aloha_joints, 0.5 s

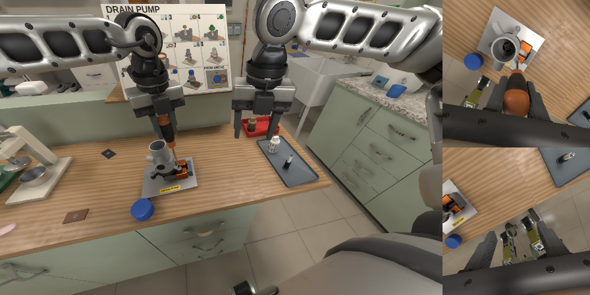R joints 113 54 -93 121 109 -96 92, 353 -197 252, 0 0 -100, -41 -91 0, 66. L joints 108 10 -98 78 -73 89 -100, 466 1 227, 1 2 -100, 23 -97 -2, 29. Torso joints 456. Base. Head -20 44. Camera 117 -28 474, 68 -25 -69, -34 -94 0
[1.877, 0.174, -1.716, 1.370, -1.279, 1.559, -1.740, 0.26, 1.970, 0.950, -1.627, 2.112, 1.908, -1.679, 1.599, 0.60, 0.456, 0.000, 0.000, 0.000, -0.350, 0.767]

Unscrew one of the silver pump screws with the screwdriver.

[1.948, 0.150, -1.824, 1.340, -1.154, 1.501, -0.601, 0.00, 1.970, 0.950, -1.626, 2.111, 1.908, -1.680, 1.598, 0.60, 0.456, 0.000, 0.000, 0.000, -0.348, 0.766]
